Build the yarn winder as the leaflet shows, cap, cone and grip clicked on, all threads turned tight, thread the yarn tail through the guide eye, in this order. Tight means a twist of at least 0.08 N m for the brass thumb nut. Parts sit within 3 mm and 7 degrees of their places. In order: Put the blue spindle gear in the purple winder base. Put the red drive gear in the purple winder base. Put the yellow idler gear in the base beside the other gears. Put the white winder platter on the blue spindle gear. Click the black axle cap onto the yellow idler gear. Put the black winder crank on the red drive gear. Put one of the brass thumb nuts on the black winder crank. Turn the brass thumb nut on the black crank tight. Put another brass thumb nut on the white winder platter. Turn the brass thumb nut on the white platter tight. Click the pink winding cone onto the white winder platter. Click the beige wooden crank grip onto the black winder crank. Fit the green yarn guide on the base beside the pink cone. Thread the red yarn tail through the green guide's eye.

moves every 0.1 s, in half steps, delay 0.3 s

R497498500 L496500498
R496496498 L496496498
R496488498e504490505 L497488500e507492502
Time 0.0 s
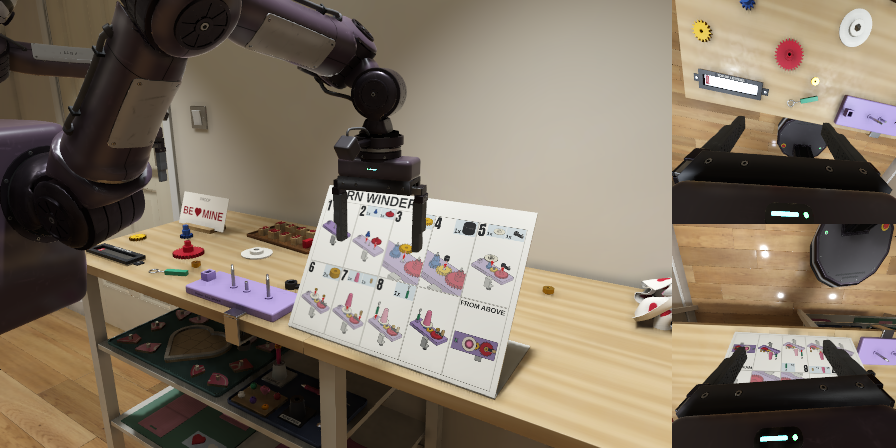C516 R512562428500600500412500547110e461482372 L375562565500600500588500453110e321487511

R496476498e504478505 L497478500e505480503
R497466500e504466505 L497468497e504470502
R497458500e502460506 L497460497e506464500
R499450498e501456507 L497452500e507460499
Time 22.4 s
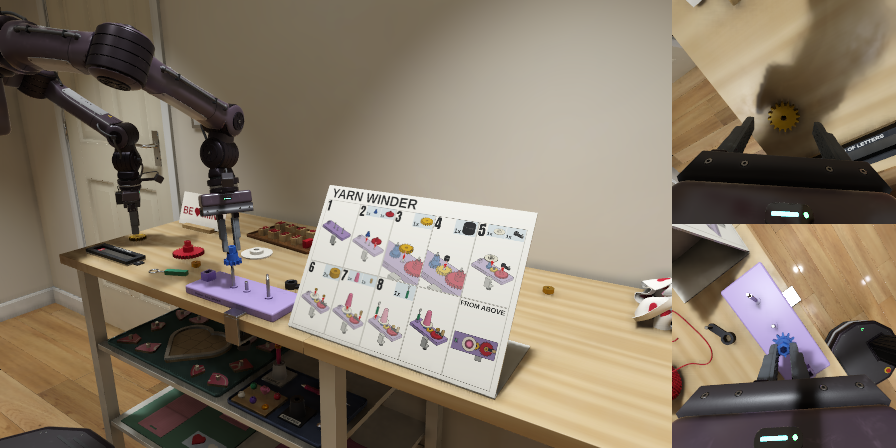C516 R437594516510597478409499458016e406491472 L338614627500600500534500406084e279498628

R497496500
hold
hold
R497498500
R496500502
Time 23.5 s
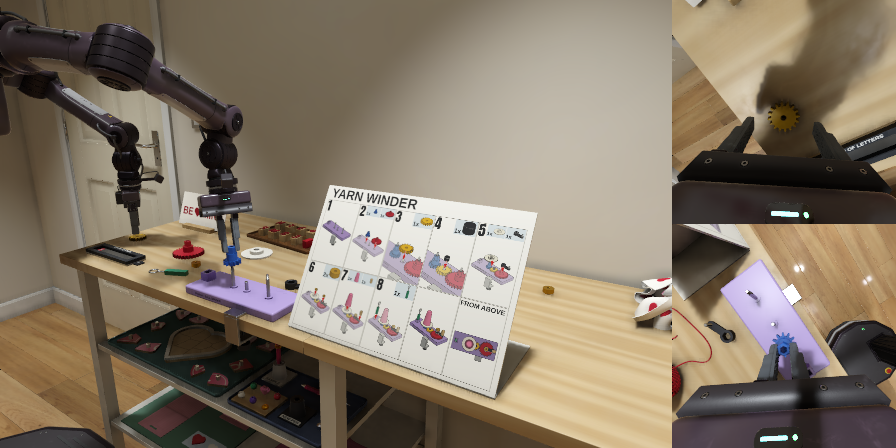C516 R437595517510597478409500458016e406491472 L338614627500600500534500406084e279498628

R499506501501500499500
R497510500
R497510497
R497510500
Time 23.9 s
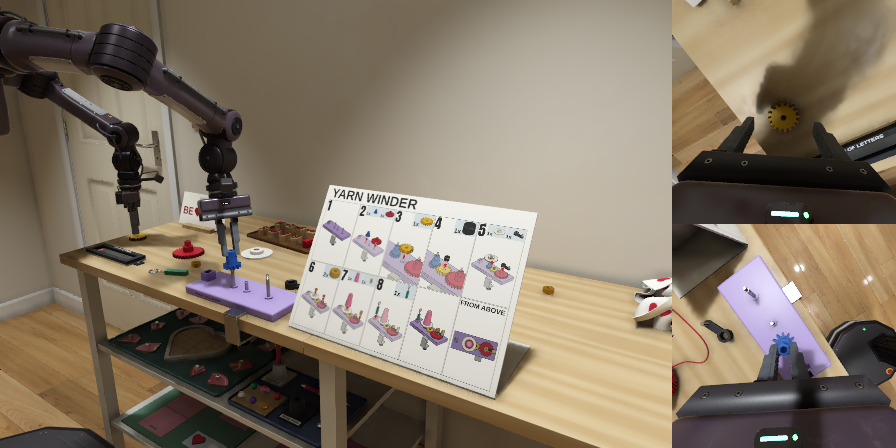C516 R437597518510597478409500458016e407491473 L338614627500600500534500406084e279498628

R497508500
R497508500
R497508500
R497508500
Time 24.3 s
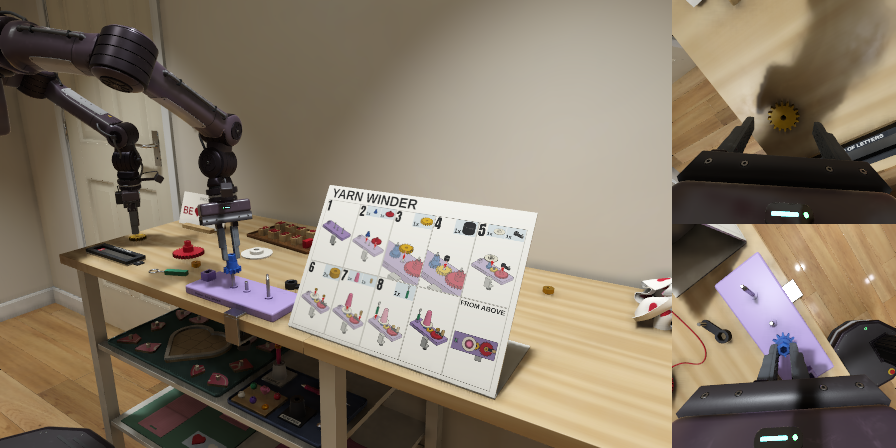C516 R436600517511597479409501458016e407492474 L338614627500600500534500406084e279498628

R497508500
R497510500
R499510499
R499508499
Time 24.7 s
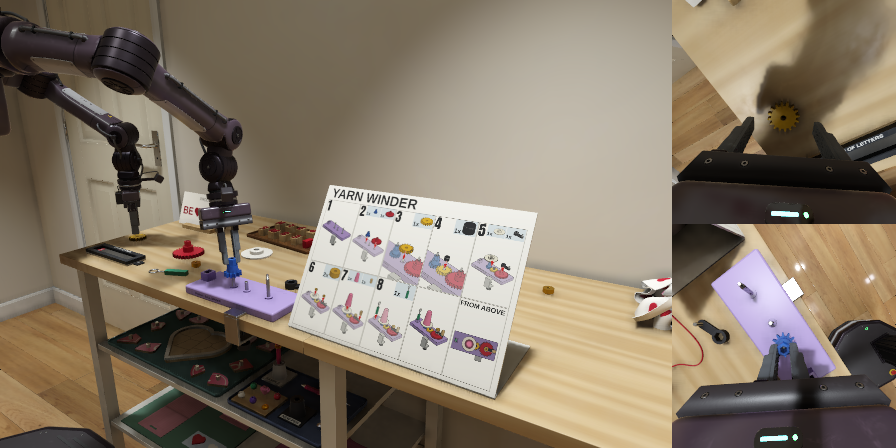C516 R436602517511597479409500458016e407493475 L338614627500600500534500406084e279498628

R497508500
R497508500
R497508500
R497508500
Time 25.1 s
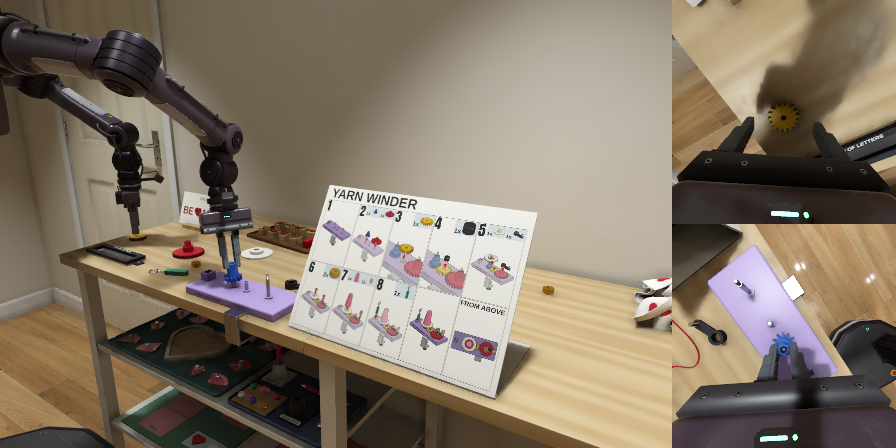C516 R436605517510597479409500458016e407494476 L338614627500600500534500406084e279498628

R497510500
R499510499
R499508499
R497498500
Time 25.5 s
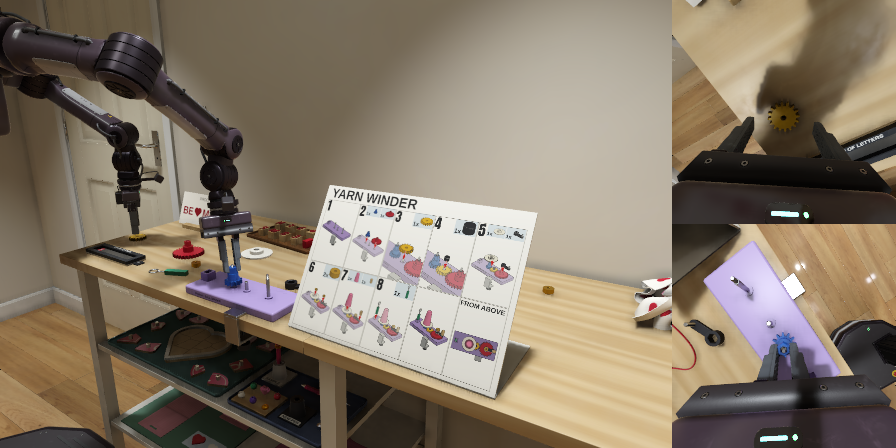C516 R436607517510597479409500458016e407495477 L338614627500600500534500406084e279498628

hold
hold
hold
hold
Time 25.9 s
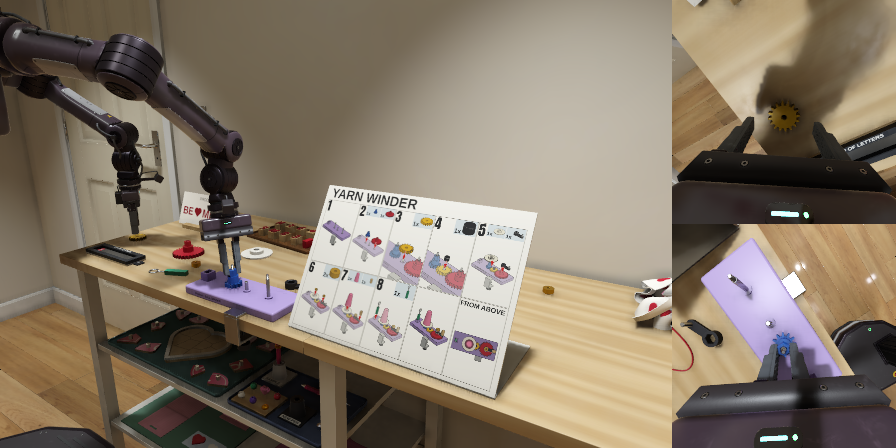C516 R436608517511597478410501457016e407495478 L338614628500600500534500406084e279498628

hold
hold
R497500500
R497504500
R497506500
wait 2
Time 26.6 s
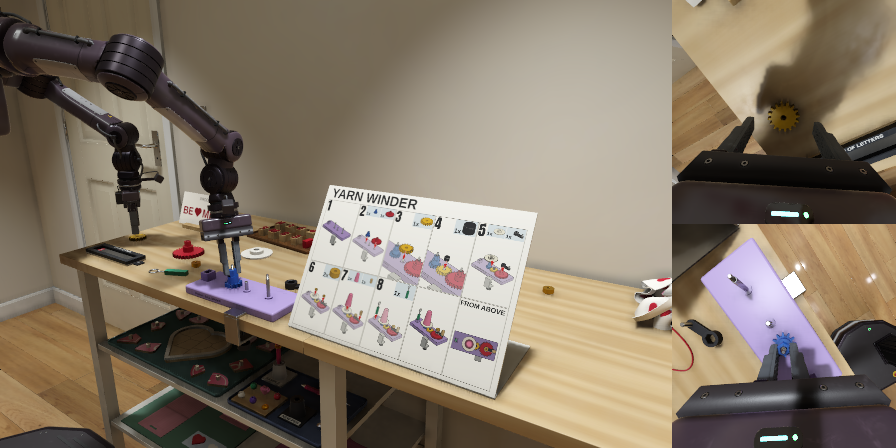C516 R436608517511597479409500458016e407495477 L338614627500600500534500406084e279498628

hold
hold
R499508499501496501500
R499508499503490500500
R497508500501490499500
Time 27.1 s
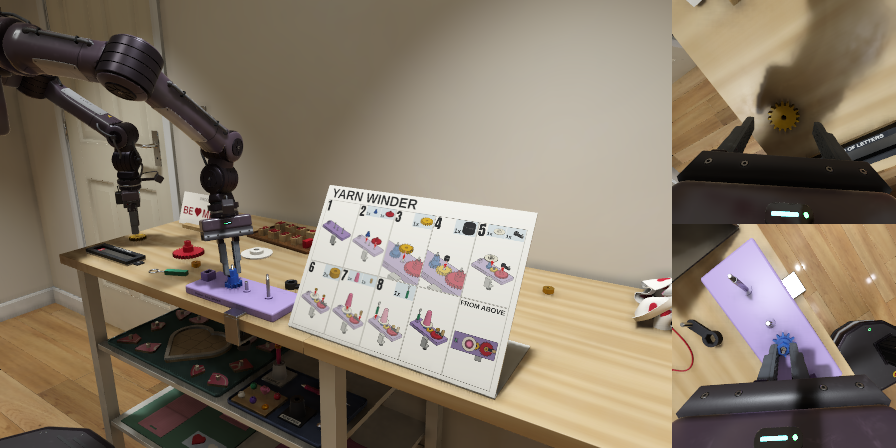C516 R436608518511597478409500458016e407496478 L338614627500600500534500406084e279498628

R499508499500500500500
R499508499500510500500
hold
hold
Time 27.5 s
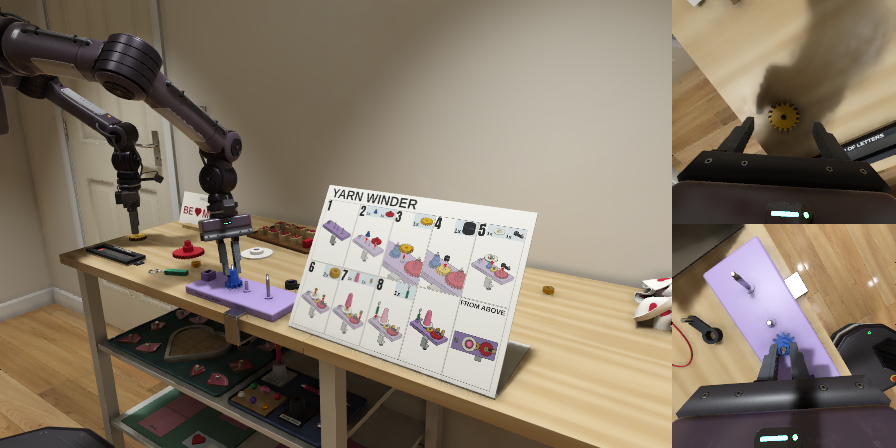C516 R436608518512597479412501453016e407496478 L338613627500600500534500406084e279498628

hold
R499486499
R499472499
R497456500
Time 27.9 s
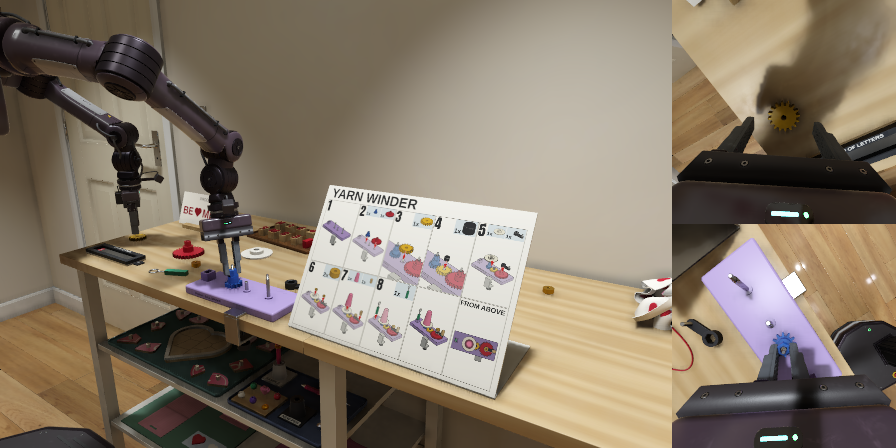C516 R436608518511597478410500457015e407496478 L338614627500600500534500406084e279498628

R497446500
R499448499
R499456499
R499474499
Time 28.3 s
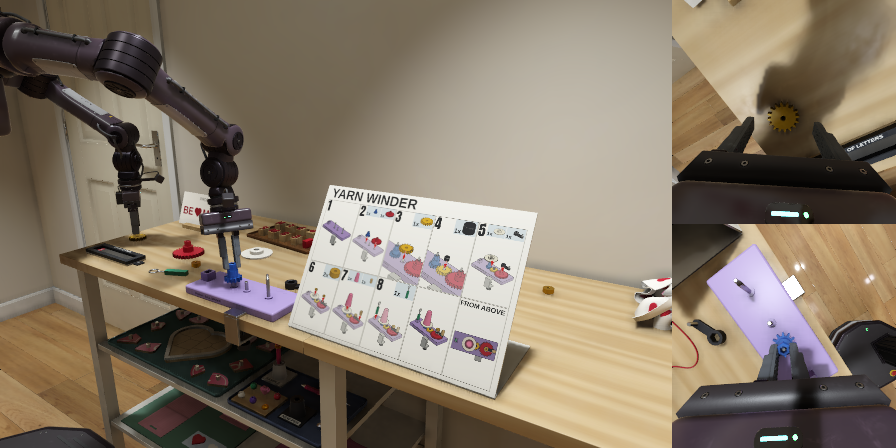C516 R436603518510597479410500457015e407494475 L338614627500600500534500406084e279498628

hold
hold
hold
hold
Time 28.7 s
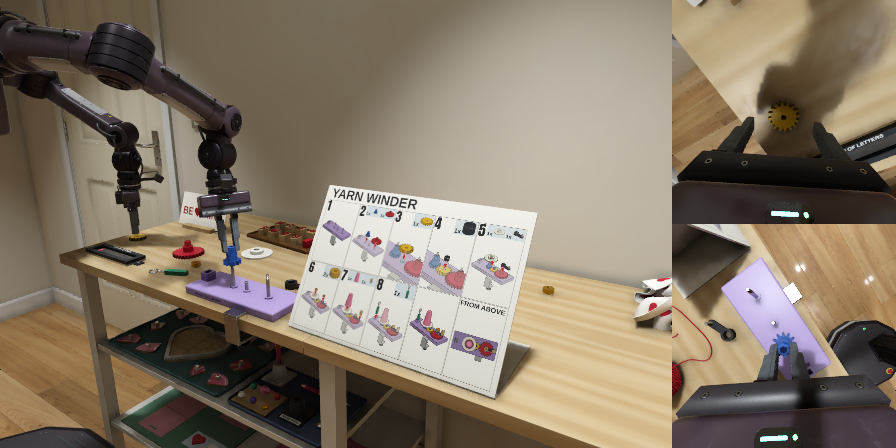C516 R437594517511597479410501457015e406491472 L338613628500600500534500406084e279498628

R494500500
R494504500501502501500
R496506499
R499508499
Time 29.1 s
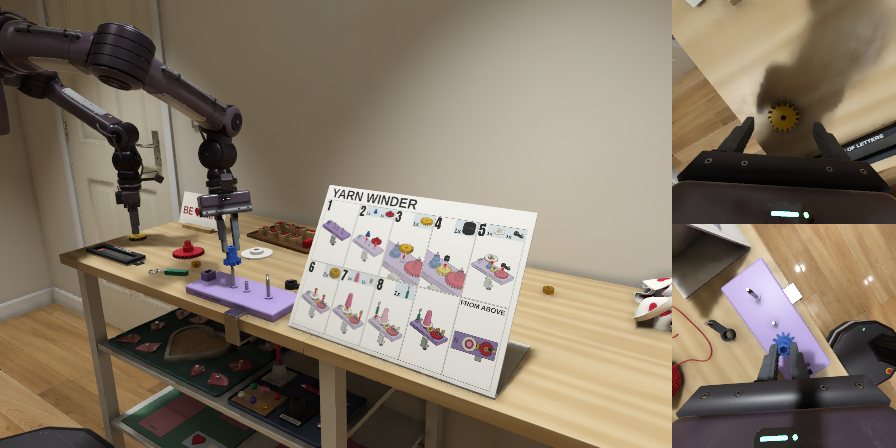C516 R437595518511597479410500457015e406491472 L338614627500600500534500406084e279498628

R497508500
R496508499
R496510499
R497510500
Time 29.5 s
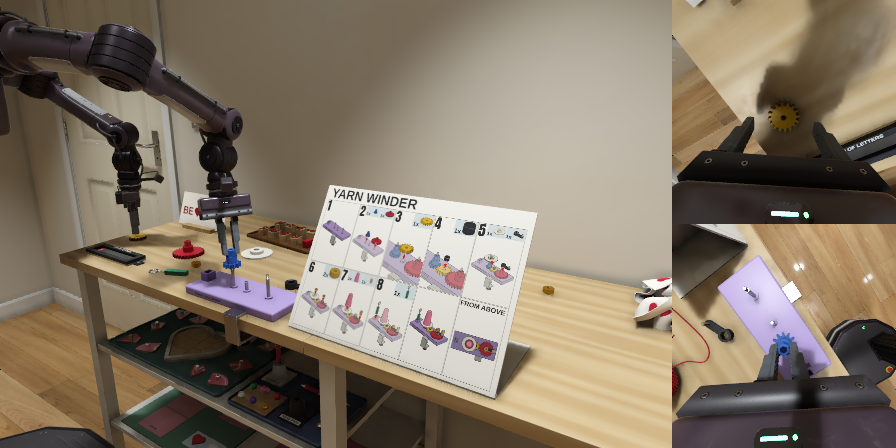C516 R436597517510597479409500458015e406492473 L338614627500600500534500406084e279498628

R499508499
R497508500
R497508500
R497508500
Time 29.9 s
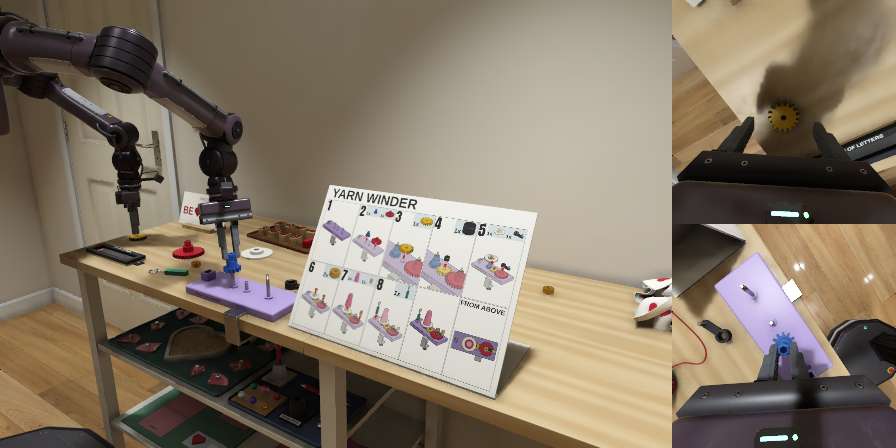C516 R436599517510597479409500458015e406493474 L338614627500600500534500406084e279498628

R496510499
R496510499
R497508500
R497508500
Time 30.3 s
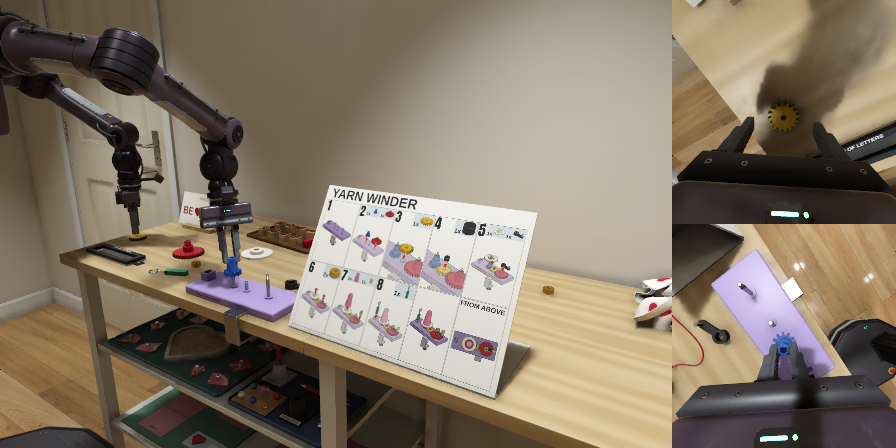C516 R436602518510597479409500458015e407493474 L338614627500600500534500406084e279498628

R497508500
R497508500
R497508500
R496510499
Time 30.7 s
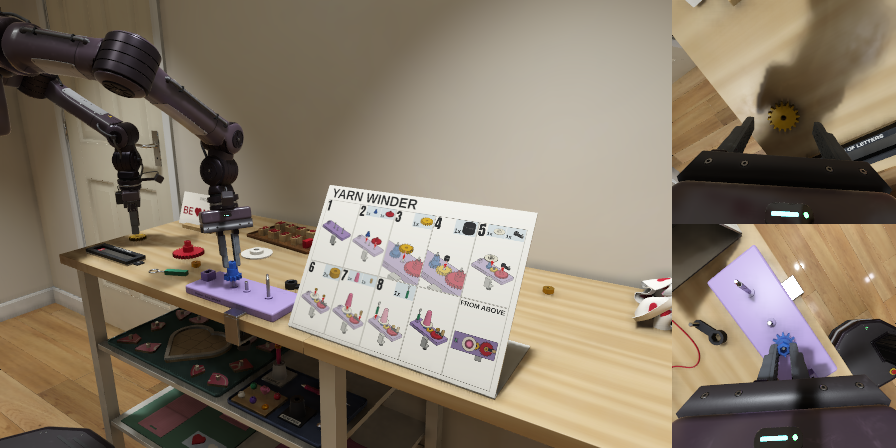C516 R436604518510597479409500458015e407494476 L338614627500600500534500406084e279498628

R496510499
R497508500
R497508500
R497508500
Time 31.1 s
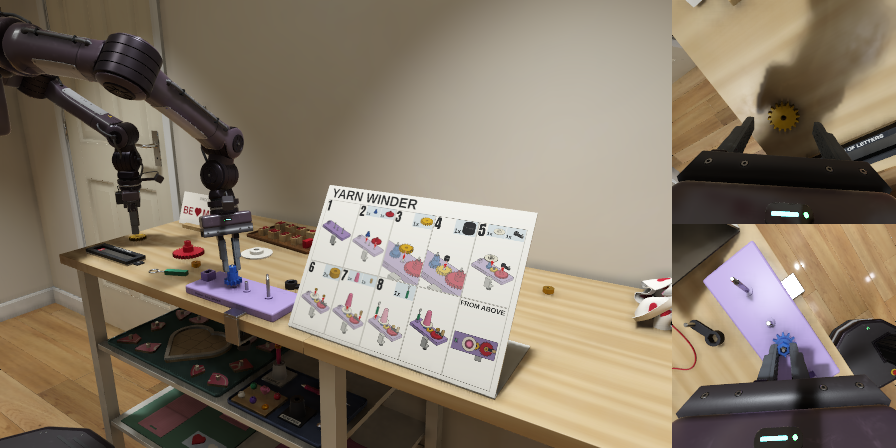C516 R436607517510597479409500458015e407495476 L338614627500600500534500406084e279498628

R497508500
R497498500
hold
hold
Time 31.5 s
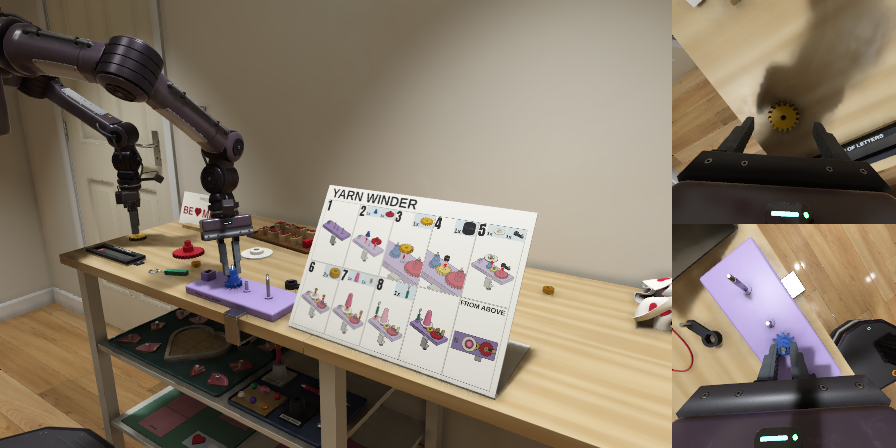C516 R436608518510597479409500458015e407496477 L338613627500600500534500406084e279498628

hold
hold
hold
hold
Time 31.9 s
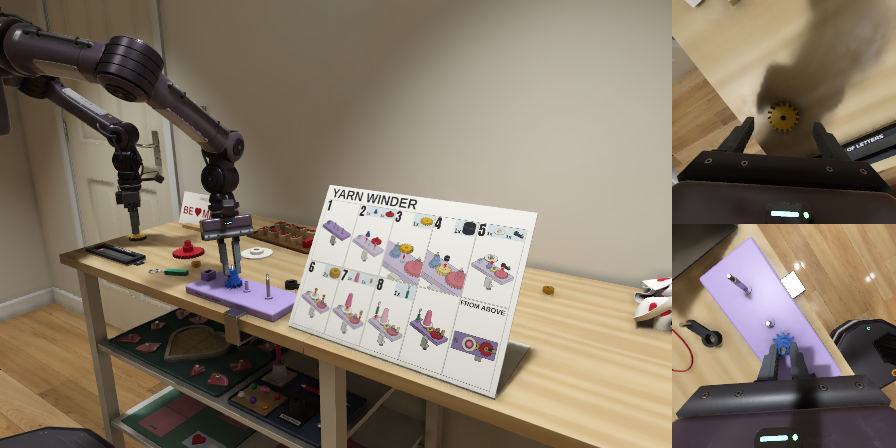C516 R436608518510597479409500458015e407496477 L338614627500600500534500406084e279498628

R497500500
R497502500
R497504500
hold
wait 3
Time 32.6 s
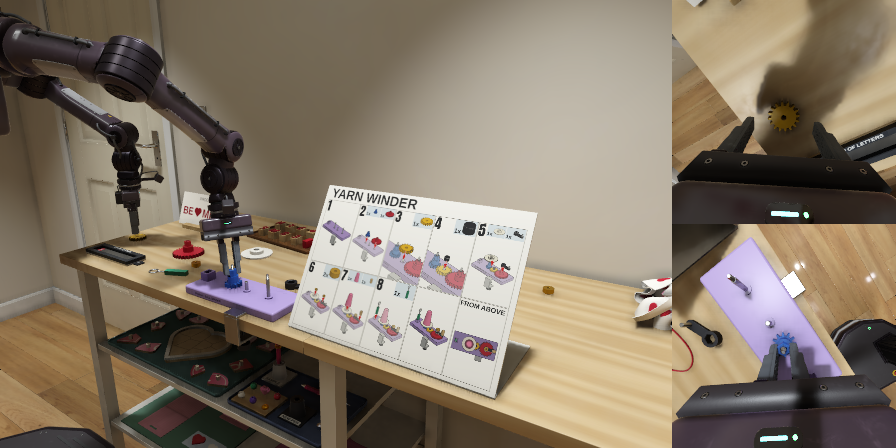C516 R436608518510597479409500458015e407496477 L338613627500600500534500406084e279498628

R496506499500496500500
R496506499500490500500
R496508499501490501500
R497508500501502501500
R497508500500510500500
hold
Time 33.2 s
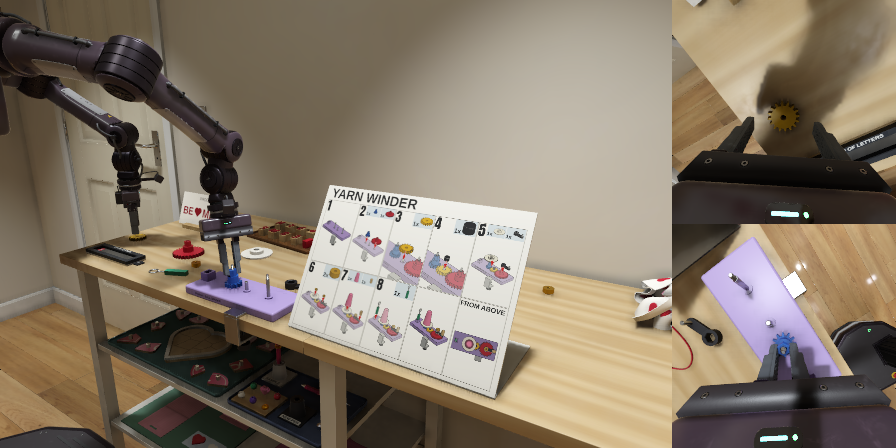C516 R436608518511597479411500455015e407496477 L338614627500600500534500406084e279498628

hold
hold
R497486500
R497470500
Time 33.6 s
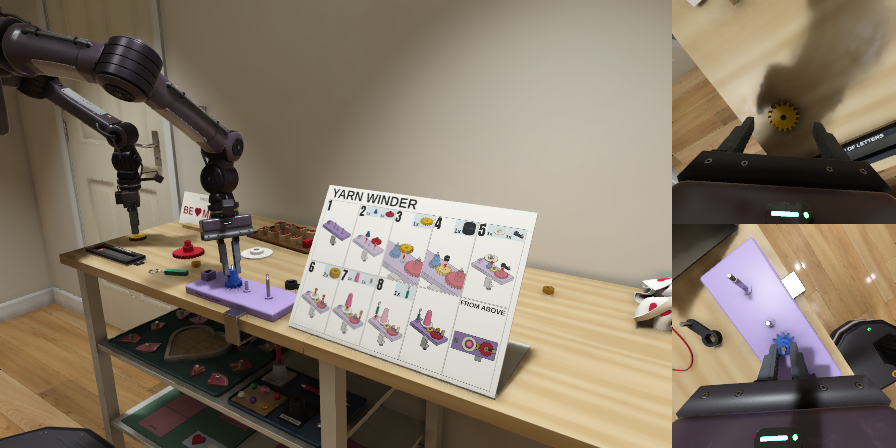C516 R436608518510597479409500457015e407496477 L338614627500600500534500406084e279498628

R496454499
R496446499
R497448500
R497456500
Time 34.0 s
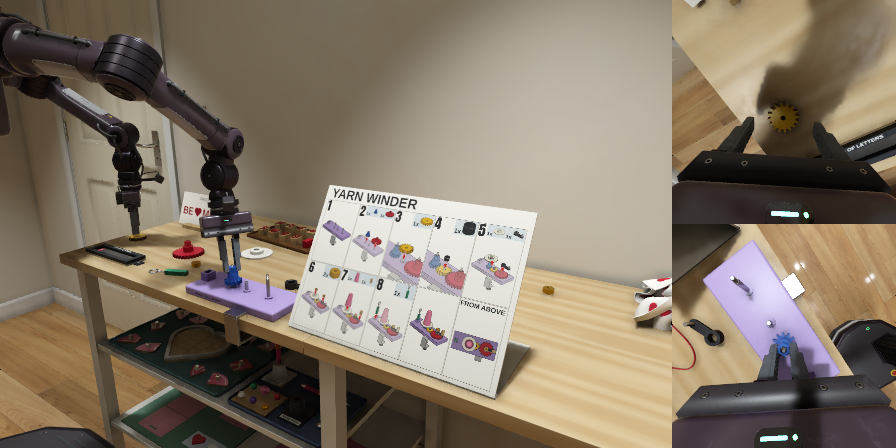C516 R436606518510597479409500458015e407495476 L339614627500600500534500406084e279498628

R499474499
hold
hold
hold
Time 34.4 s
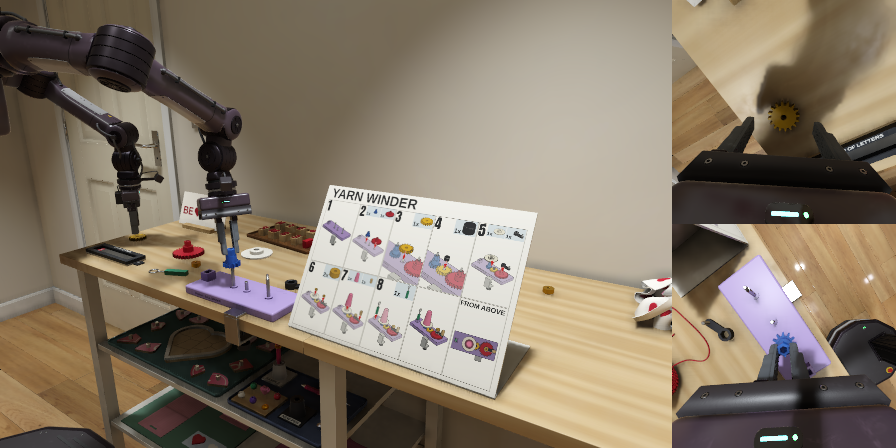C516 R436594518510597479409500458015e406491472 L338613628500600500534500406084e279498628

hold
R496502499
R497506497
R499508499
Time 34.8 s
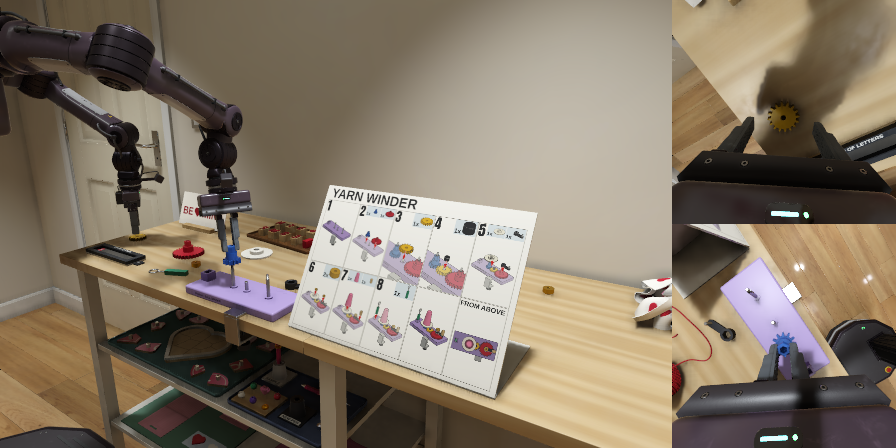C516 R436594518510597479409500458015e406491472 L338614627500600500534500406084e279498628

R497508500
R497508500
R499508499
R497510500
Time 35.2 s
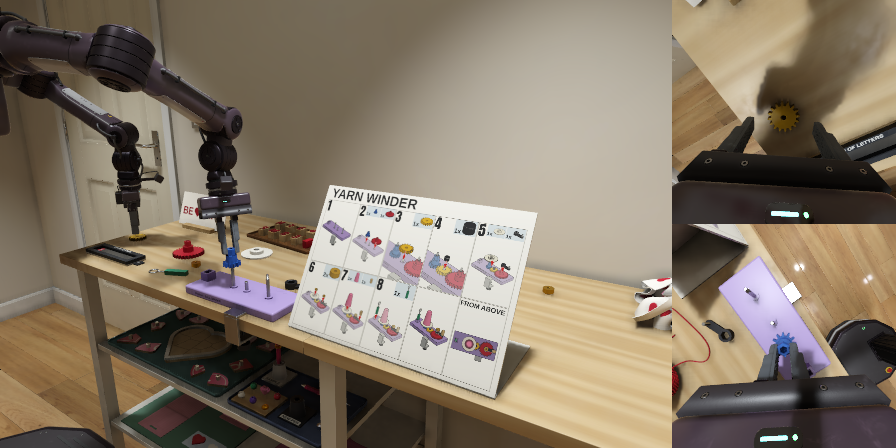C516 R436596517510597479409500458015e406492472 L338614627500600500534500406084e279498628

R496510499
R497508497
R499508499
R497508500
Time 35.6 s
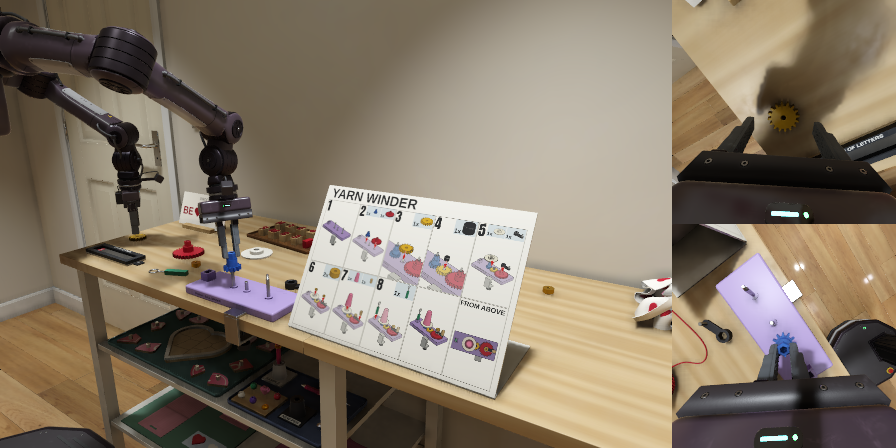C516 R436599517510597479409500458015e406493473 L338614627500600500534500406084e279498628

R497510500
R497510500
R497508500
R496508499
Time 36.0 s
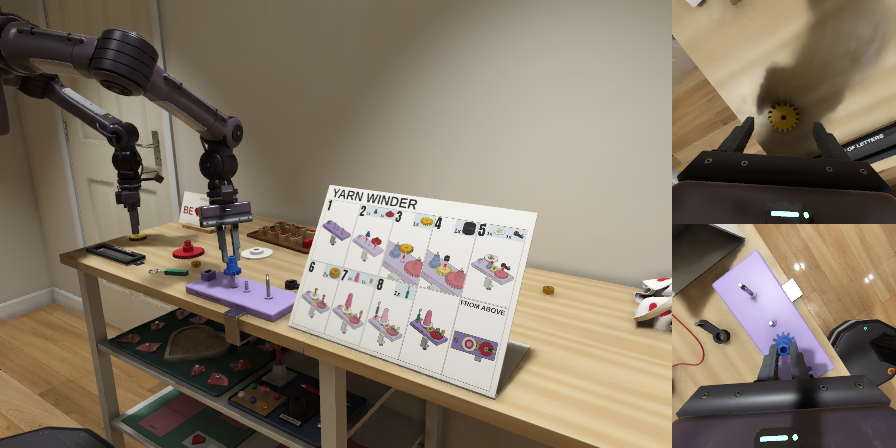C516 R436601517510597479409500458015e406494474 L338614627500600500534500406084e279498628

R497508497
R499508499
R497508500
R497510500
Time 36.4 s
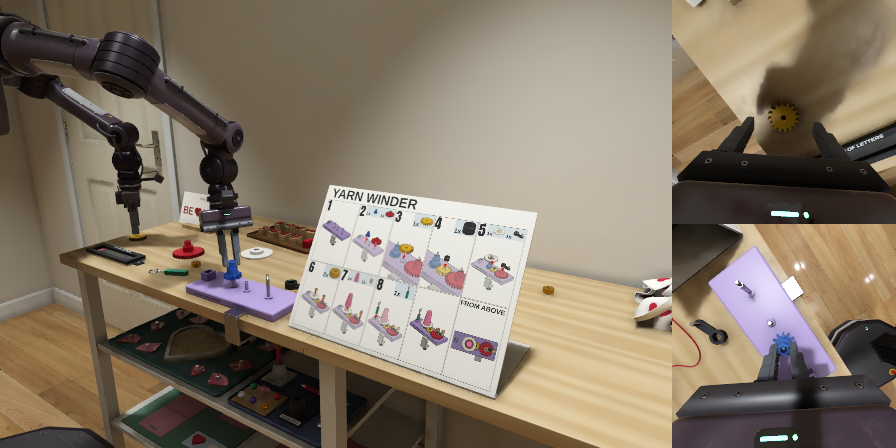C516 R436604517510597479409500457015e407495475 L338614627500600500534500406084e279498628

R497510497
R496508499
R497508500
R499510499
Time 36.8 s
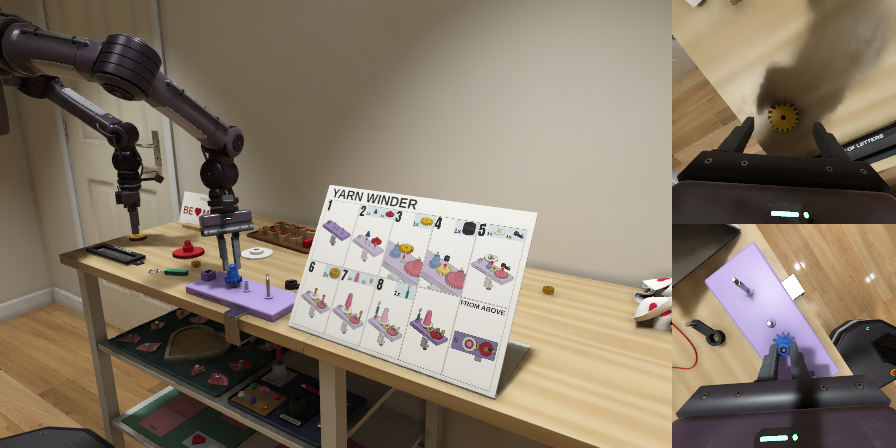C516 R436606517510597479409500458015e407496476 L338614627500600500534500406084e279498628

R499508499
R497508500
R497498500
hold
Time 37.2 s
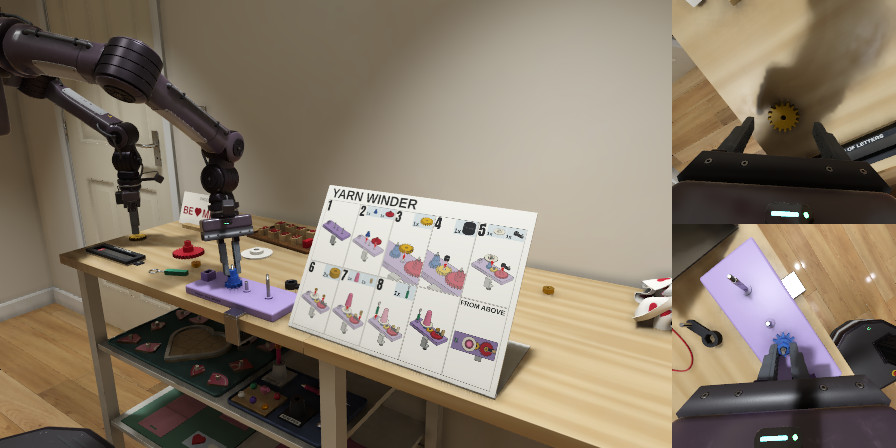C516 R436608517510597479409500458015e407496477 L338614627500600500534500406084e279498628

R499498499
hold
hold
hold
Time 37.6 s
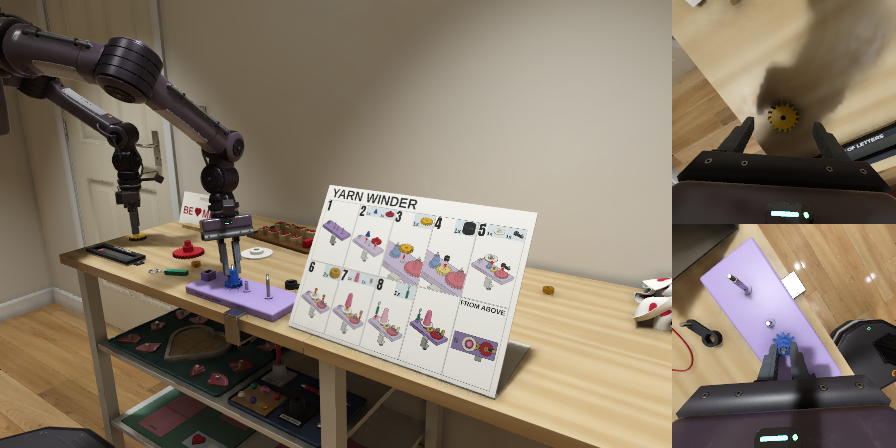C516 R436608517510597479409500458015e407497477 L338614627500600500534500406084e279498628

hold
R496500499
R496502499
hold
R497502500499500501500
hold
R497504497
hold
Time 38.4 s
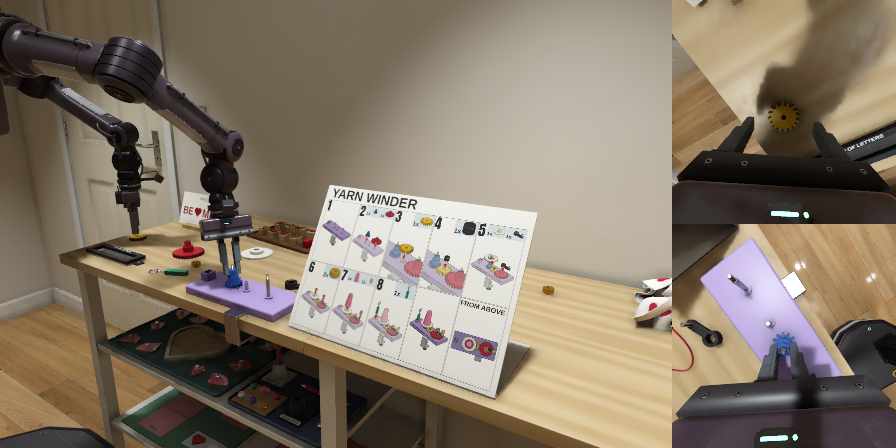C516 R436608517510597479409500458015e407497477 L338614628500600500534500406084e279498628

hold
R497504497500496500500
R496506499500490500500
hold
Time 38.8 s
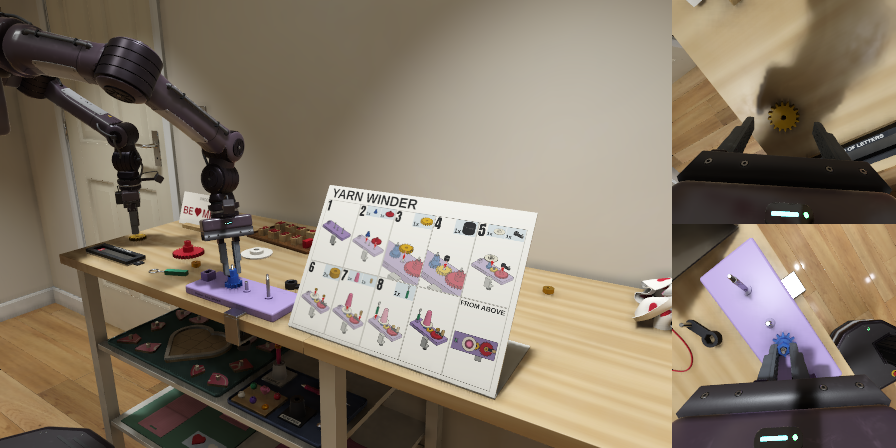C516 R436608517510597479409500458015e407497477 L338614627500600500534500406084e279498628

R497506497500504500500
R497508497500508500500
R499508499500506500500
hold
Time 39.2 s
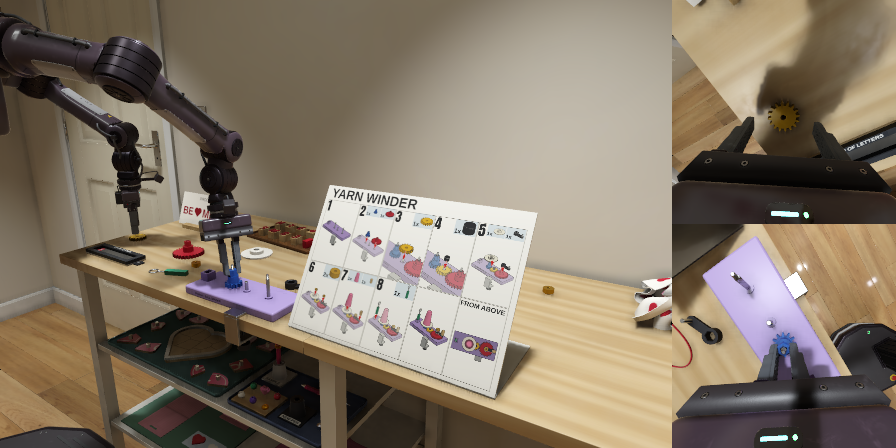C516 R436608517511597479411500454015e407497477 L338614627500600500534500406084e279498628

hold
R499500499500500500513
hold
hold
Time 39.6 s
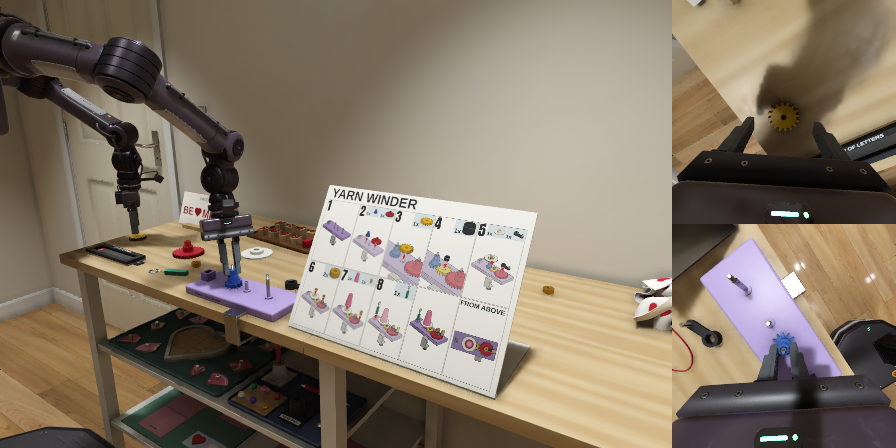C516 R436608517510597479409500458015e407497477 L338614627500600500534500406084e279498628

hold
hold
hold
R497488500
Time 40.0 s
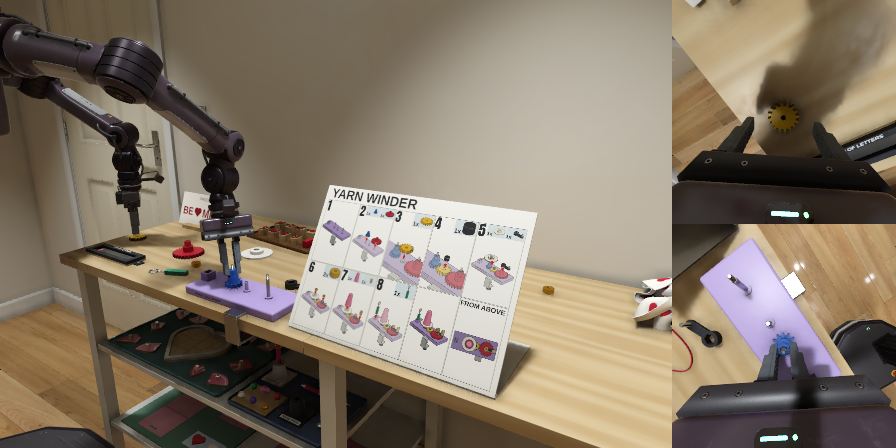C516 R436608517510597478409500458015e407497477 L338614627500600500534500406084e279498628

R496466499
R485454516501500501503
R464460549504500501500
R446476578506500503503
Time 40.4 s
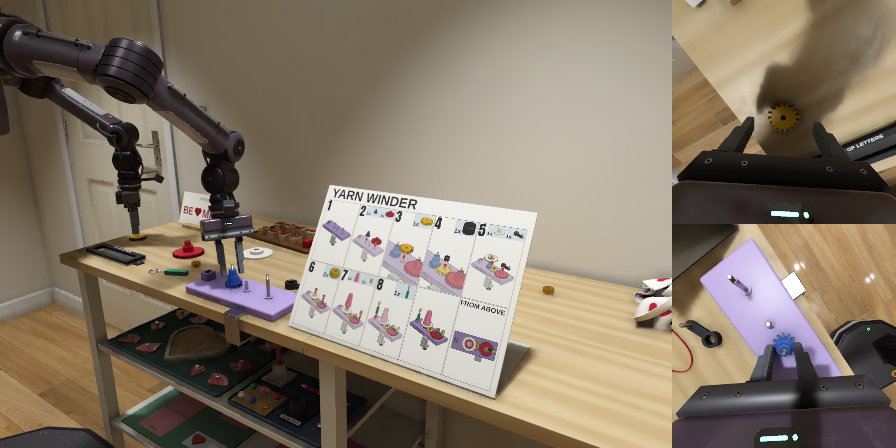C516 R437608517510597478409500458028e407497477 L338614627500600500534500406084e279498628

R438492595507500504500
R434506597507500504503
R434510597509500505500
R433508595509500505503e504522571
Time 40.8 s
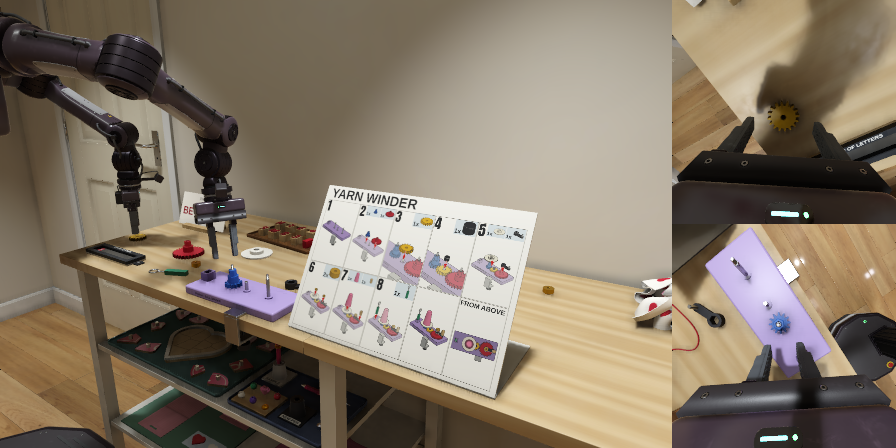C516 R430600527509598482409500458034e407496478 L338613627500600500534500406084e279498628

R433504595509500502500e501518574
R434502597509500502504
R433502598509500505500
R433502598509500505500
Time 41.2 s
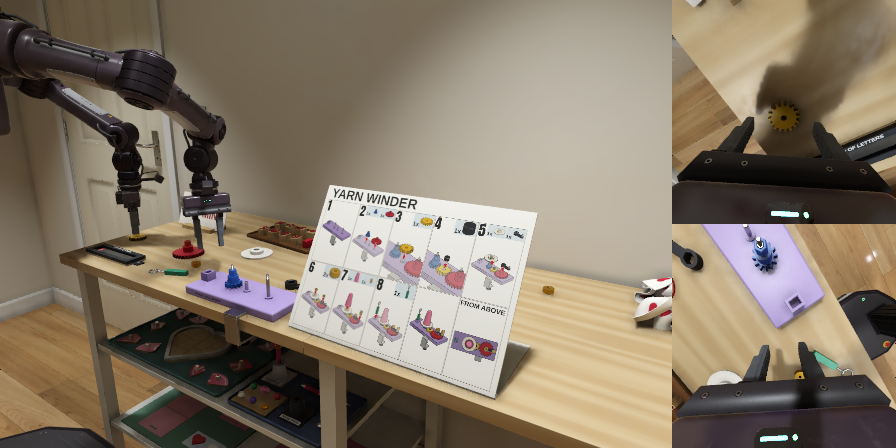C516 R416602549505599487409499458040e409501492 L338614628500600500534500406084e279498628

R433500595507500504500
R437504591509500502500
R443516581509500502500
R459530557506500503503
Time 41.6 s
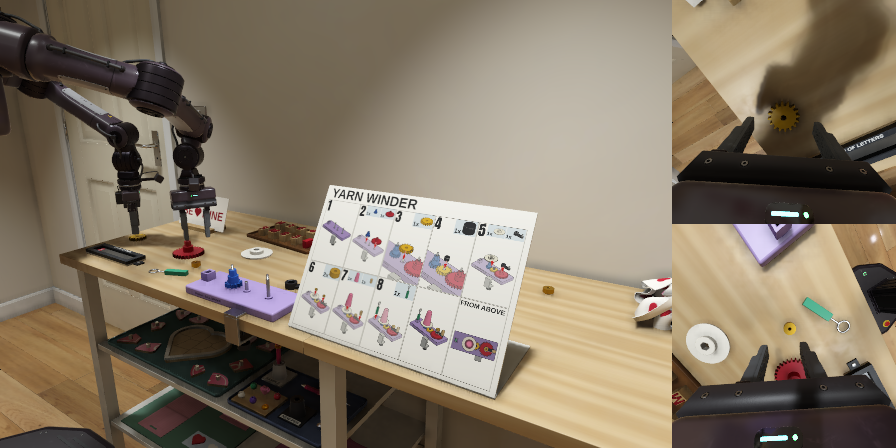C516 R401603571502600494409499458044e407506508 L338614628500600500534500406084e279498628

R480538528
R495534506
R500516497
R498502496
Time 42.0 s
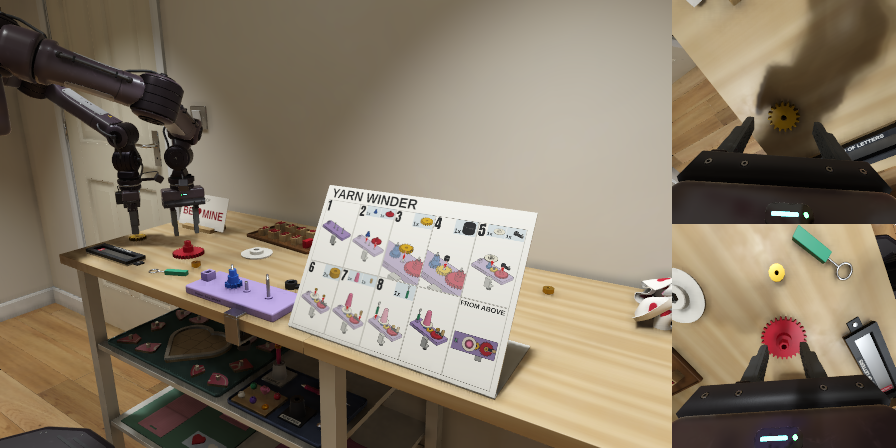C516 R390607589500600499409499458044e402511522 L338614628500600500534500406084e279498628

hold
hold
hold
hold
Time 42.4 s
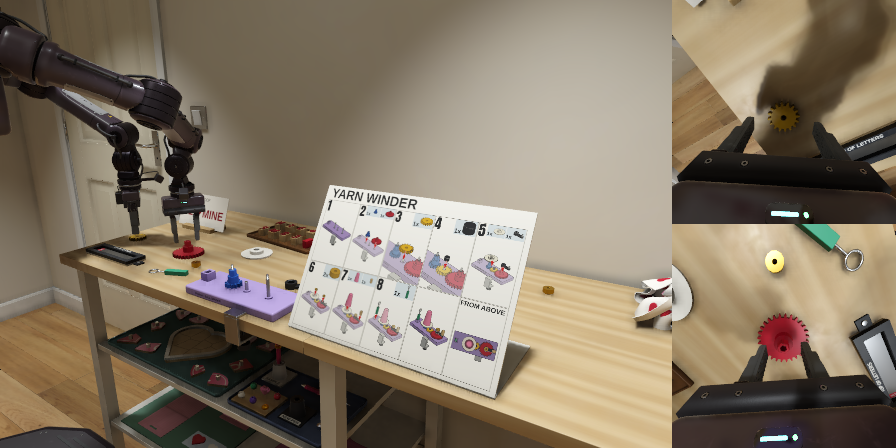C516 R389612590500600499409499458047e400513523 L338614627500600500534500406084e279498628

R499500499503484500487
R500504497503468500485e502490507
R500510497501472499500
R499514499500484500500
R497510500500492500471
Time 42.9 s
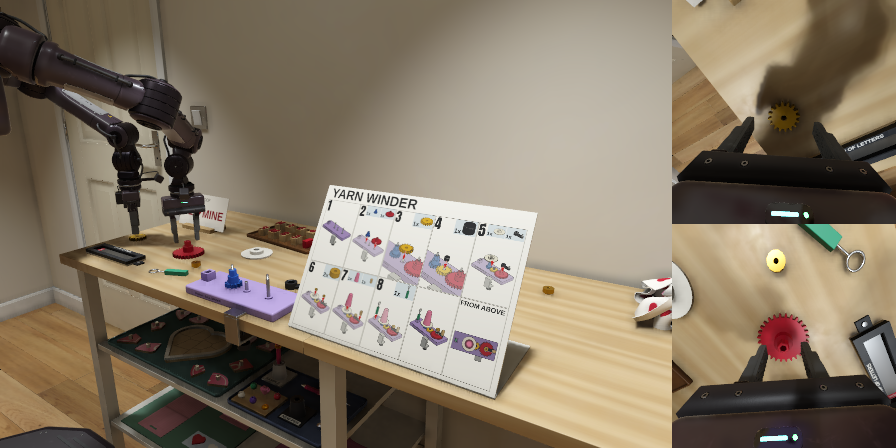C516 R389612590500600500413500450047e401512523 L338614628500600500534500406084e279498628

hold
R499500499
hold
hold
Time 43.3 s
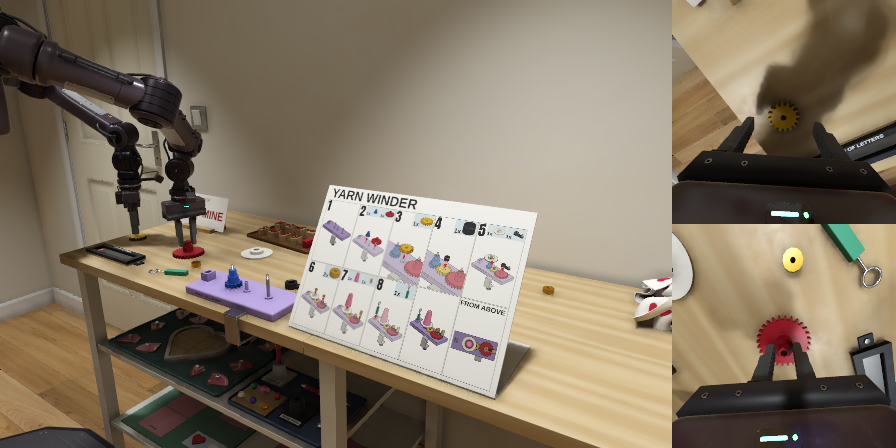C516 R390614590500600500420500441018e400512524 L338614628500600500534500406084e279498628

R498474496
R505450488500502500500
R527438465500504500500
R545442435500504500500
R558450421500506500500
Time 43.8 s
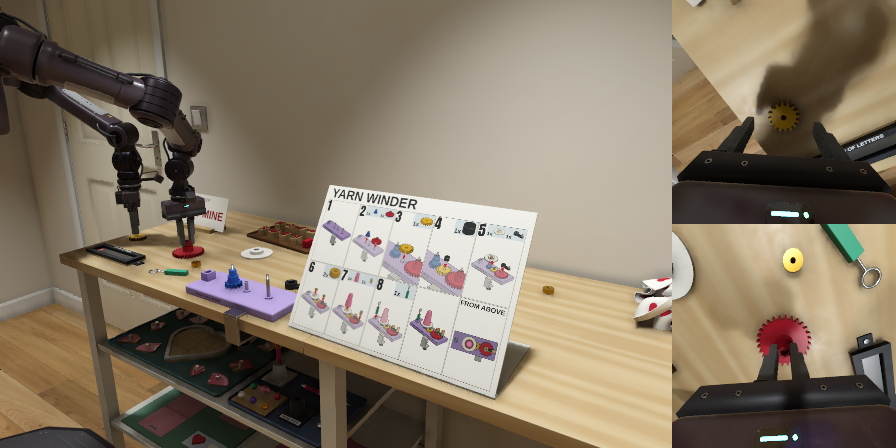C516 R390613590500600500420500440016e401511523 L338614628500600500534500406084e279498628

R565458413500506500500
R566466412500506500500
R566472412497506500500
R566474412497506500500
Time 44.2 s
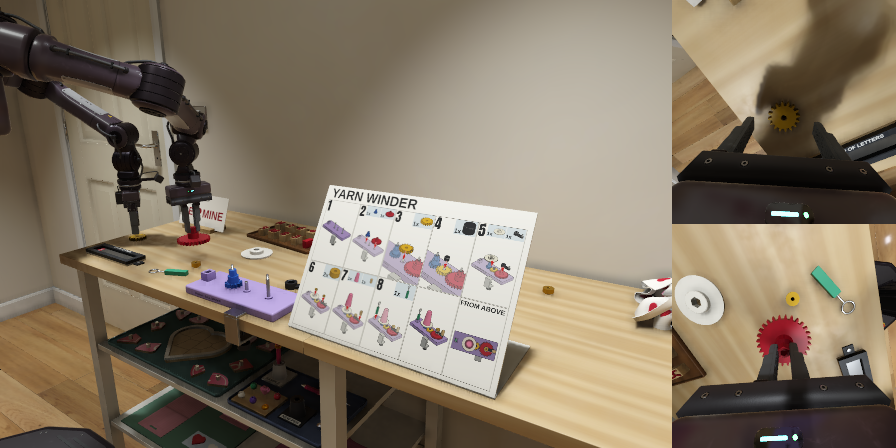C516 R399600578500600501418501443016e407505508 L338614627500600500534500406084e279498628

R566476412500506500500
R566478409
R566480409500504500500
R568480410499506499500
